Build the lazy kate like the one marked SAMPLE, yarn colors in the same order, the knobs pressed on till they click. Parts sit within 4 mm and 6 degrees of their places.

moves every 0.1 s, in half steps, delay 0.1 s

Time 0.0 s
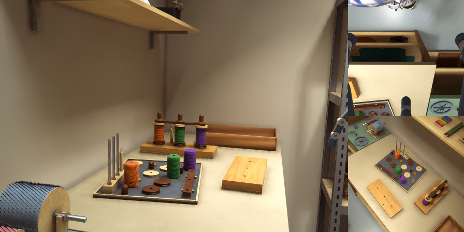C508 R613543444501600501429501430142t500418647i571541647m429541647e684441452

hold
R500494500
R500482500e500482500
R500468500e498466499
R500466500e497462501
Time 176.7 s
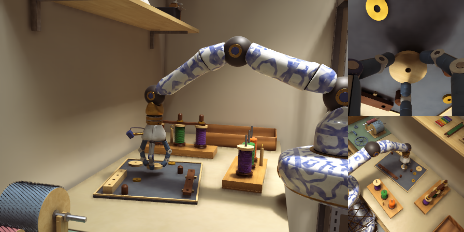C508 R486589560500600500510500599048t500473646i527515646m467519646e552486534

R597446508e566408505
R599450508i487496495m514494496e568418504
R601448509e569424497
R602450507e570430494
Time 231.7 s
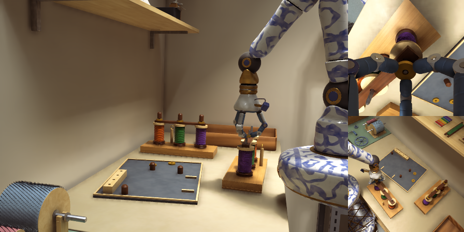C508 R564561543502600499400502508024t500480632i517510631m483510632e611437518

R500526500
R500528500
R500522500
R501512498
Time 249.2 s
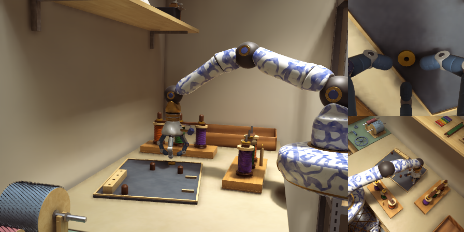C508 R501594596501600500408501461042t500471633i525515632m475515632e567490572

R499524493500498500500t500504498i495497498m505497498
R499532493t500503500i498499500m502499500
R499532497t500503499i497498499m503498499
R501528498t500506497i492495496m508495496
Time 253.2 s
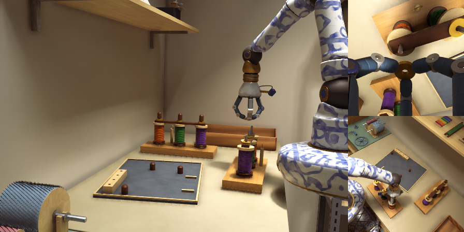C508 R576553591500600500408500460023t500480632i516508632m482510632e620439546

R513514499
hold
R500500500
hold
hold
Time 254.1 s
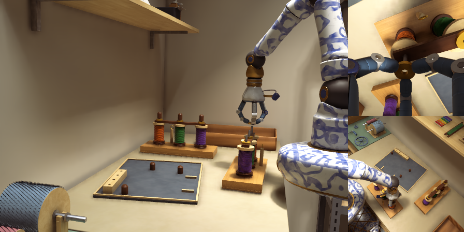C508 R579557591501600500408501460023t500480633i516508632m482510632e620439547

R500512500
R500510500
R500506500
hold
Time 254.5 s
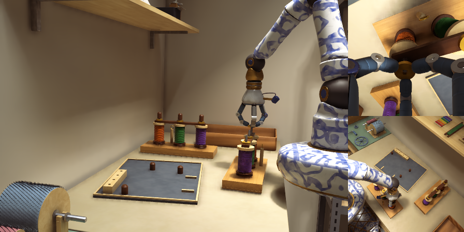C508 R579560590501600500408501460023t500480633i516508632m482510632e619440549

hold
hold
R500514500
R500528500
R500530500
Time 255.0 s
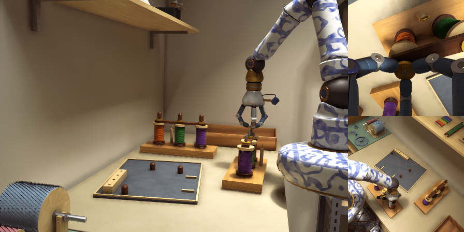C508 R579562590501600500408501460023t500480633i516508632m482510632e619440550

R500522500
R501512498
hold
hold
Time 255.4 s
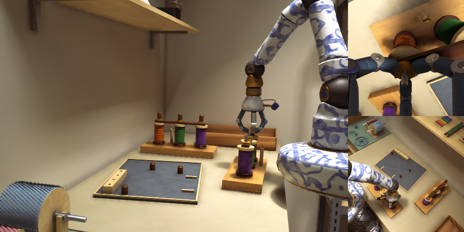C508 R579566590501600500408501460023t500480633i516508632m482510632e618442554

Rt500509494i490494493m511492493
Rt500503498i496498498m504497498
Rt500499500i501500500m499500500
Rt500498500i501501500m499501500
Rt500498500i502501500m498501500
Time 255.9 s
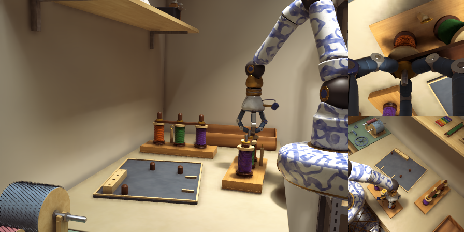C508 R579566590501600500408501460023t500479633i516508632m482510632e618442553

Rt500497500i503502500m498502500
Rt500494500i506504500m495503500
Rt500495500m496502500
Rt500497500i505503501
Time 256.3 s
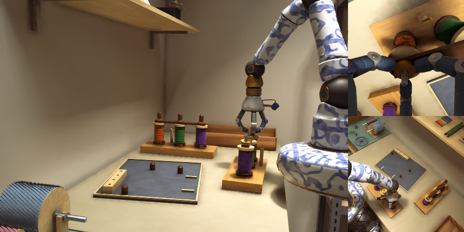C508 R579566590501600500408501460033t500475633i520511632m478512632e618442553

hold
R499496502
R500480500
R500458500
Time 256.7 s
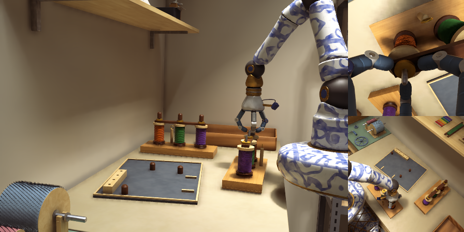C508 R579565590501600500408501460038t500473633i523513633m476513632e618442553

R495432498
R481418494
R452436481
R422470473
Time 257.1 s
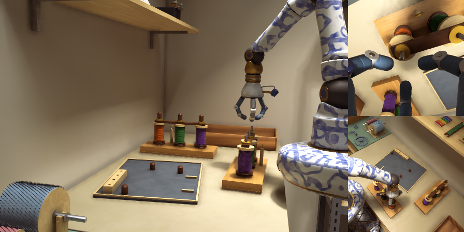C508 R576551589501600500408501460038t500473633i523513633m476513632e620438544

R406502470
R403520468e462520547
R403526466
R403528466
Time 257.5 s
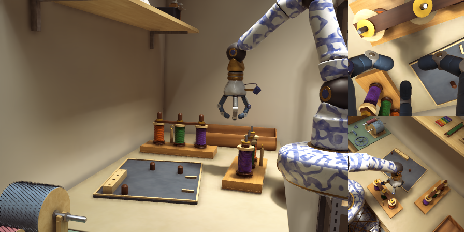C508 R554553582502600500408502460038t500473633i523513633m476513632e612442551

R403532466499500502500
R405534467
R407542468
R411548470
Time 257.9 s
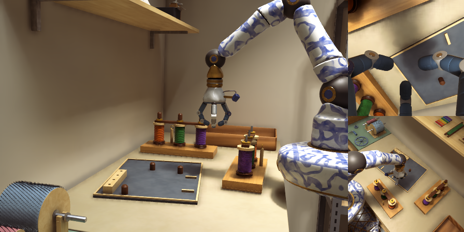C508 R537559576502600500408502460038t500473633i523513633m476513632e601447556

R418560473
R424568475
R432574477
R440578478
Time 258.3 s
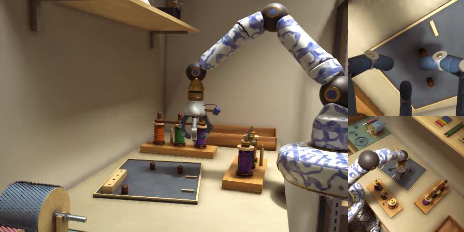C508 R520572570502600500408502460038t500473633i523513633m476513632e585458561

R452572485
R463562490
R476546494
R485528495
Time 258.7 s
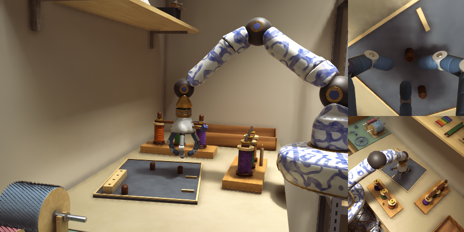C508 R510586567502600500408502460038t500473633i523513633m476513632e573470562

R493514497
R498504499499500502500
hold
hold
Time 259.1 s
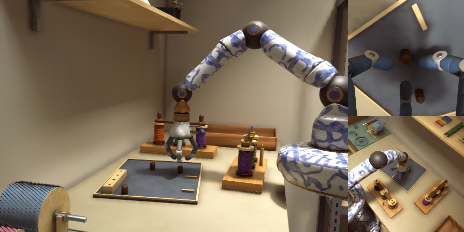C508 R509589566501600499408501460038t500473633i523513633m476513632e570473562

R500512500t500502500i498500500m502500500
R500526500t500503499i497499499m503499499
R499536502t500502500i498499500m502500500
R499538502502500501500t500502499i497498498m502499499
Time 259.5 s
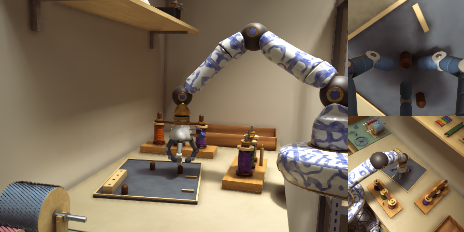C508 R509593566501600499408501460035t500475632i522513632m478513632e569475562

R502532501t500500501i500500501m500500501
R500522500i501500500
Ri501501501
hold
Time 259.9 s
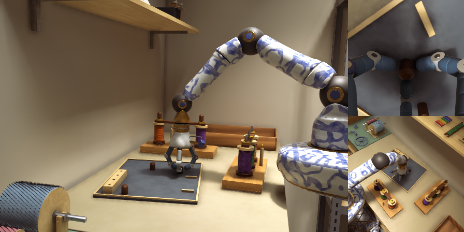C508 R509599566501600500408501460034t500475633i521512632m478513633e567479562

hold
Rt500500499
hold
Rt500505500i496497500m504497500
Rt500505500
Ri496497500m505497500
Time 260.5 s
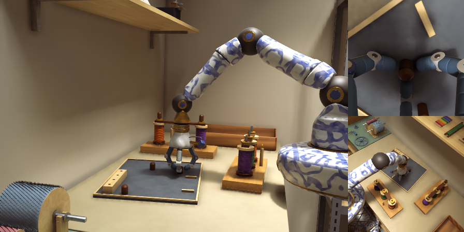C508 R509599566501600500408501460030t500477633i520512633m480512633e567479562

Rt500504500i495498500m505497500
Ri495498500m505498500
Rt500503500i495498500m505497500
Rt500504500i495497500m505497500
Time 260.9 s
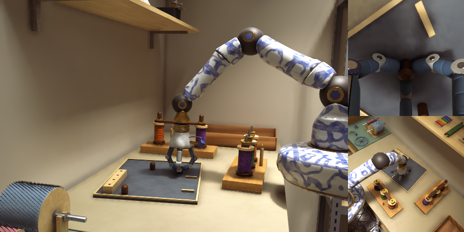C508 R509599566501600500408501460019t500482633i515509633m485509633e567479562

Rt500501498i497498497m504498497
Rt500506495i490494492m510494492
Rt500511491i484491486m516491485
R502490501t500513492i483490486m517491486
R503470499
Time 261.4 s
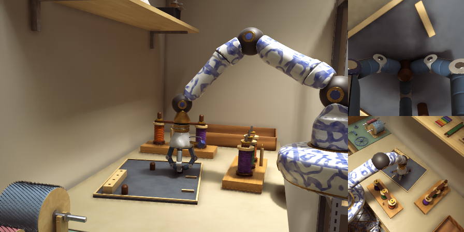C508 R509599566501600500408501460015t500483631i513507632m487507632e567479562

R513448499i483491487
R537430501e546444500
R561424500
R579426500
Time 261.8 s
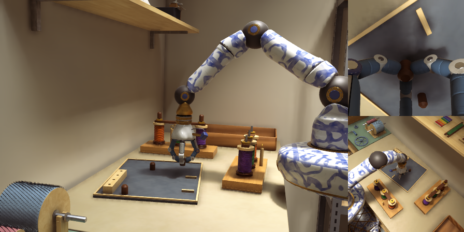C508 R512589566500600500408500460015t500484631i513508632m487507632e572471562

R587432501
R591434503
R591434501
R590434500499500497500
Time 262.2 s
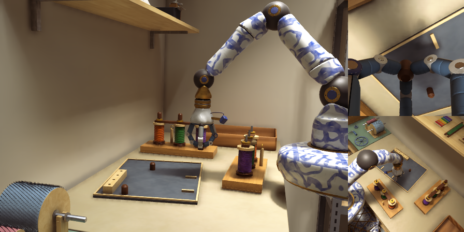C508 R529574567500600500408500460015t500484631i513508632m487507632e588455559

R590434500
R591434501
R591434501
R591434501
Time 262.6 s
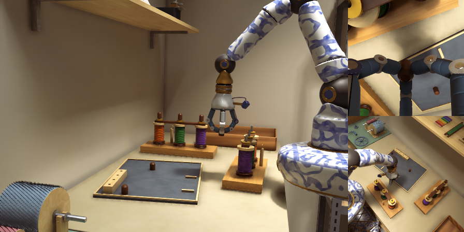C508 R548561567500600500408500460015t500484631i513508632m487507632e606443549

R583448499
R576472501
R560498502
R539514502499500497500
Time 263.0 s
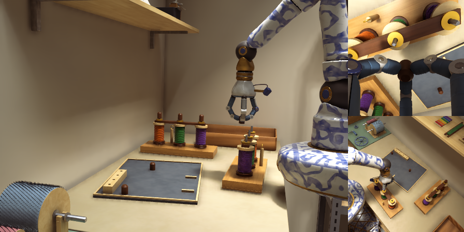C508 R566550567500600500408500460015t500484631i513508632m487507632e619436532

R517516501
R506508501
hold
hold
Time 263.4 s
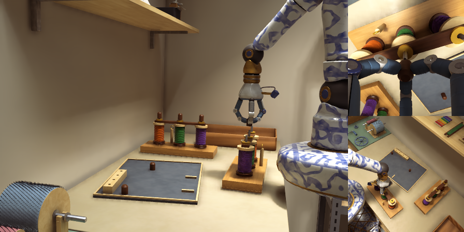C508 R571553567501600500408501460015t500484631i513508632m487507632e620436531

hold
R499510502499500497500
R499520502497500497500
R499522502
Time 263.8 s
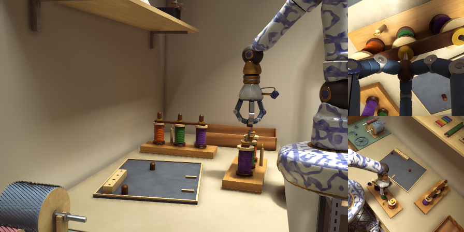C508 R571554567502600499408502460015t500484631i513508632m487507632e620436532

R500516500498500499500
R501512498
R500512500
hold
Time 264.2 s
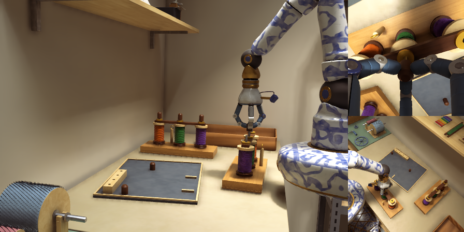C508 R571558567503600498408502460015t500484631i513508632m487507632e618437537

hold
hold
R500510500
R500520500
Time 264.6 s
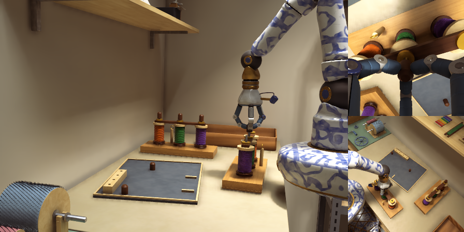C508 R571558567503600498408502460015t500484631i513508632m487507632e618437537

R500524500
R500520500
R500518500
R500522500
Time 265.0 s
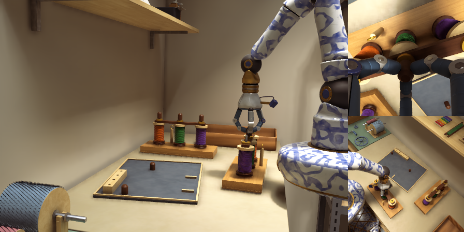C508 R571562567503600498408502460015t500484631i513508631m487507631e616438540

hold
hold
R500514500
hold
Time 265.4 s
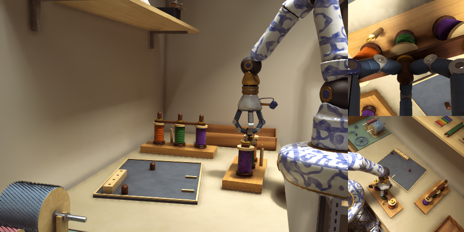C508 R571563567503600498408502460015t500484631i514507631m487508631e616438542

hold
R500504500
R500496500
R500492500
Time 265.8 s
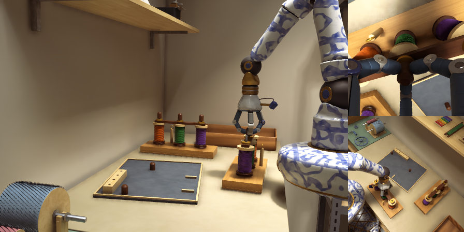C508 R571563567503600498408502460015t500484631i514507631m487508631e616439542

R500488500
hold
R500494500
hold
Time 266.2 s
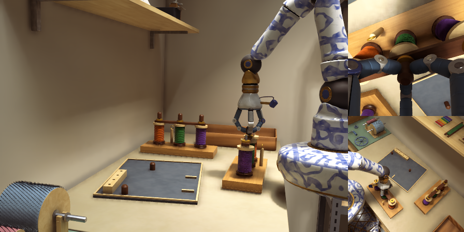C508 R571562567503600498408502460015t500484632i513507632m487508632e616438540

hold
R500502500
R500506500
R500508500
R500506500
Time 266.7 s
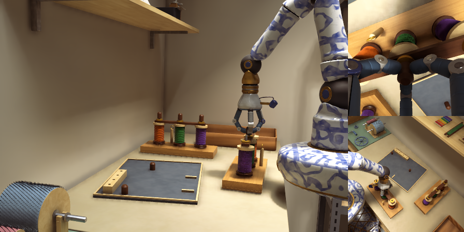C508 R571562567503600498408502460015t500484632i513507632m487508632e616438541

hold
R502502501
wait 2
Rt500509494i487493490m514492490
Rt500503498i495497497m505497497
Rt500499500i501500500m500500501
Rt500498500i501501500m499501500
Rt500498500i502501500m498501500
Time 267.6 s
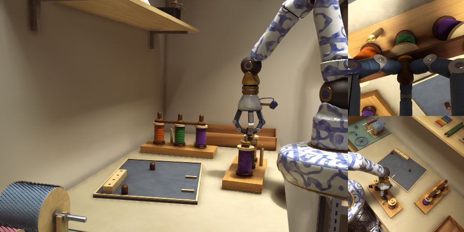C508 R571563567503600498408502460016t500483632i514507632m486508632e616438541

Rt500498500i502502500m498501500
Rt500494501i505504500m495503500
Rt500493501i507505501m494504501
Rt500495501i505504501
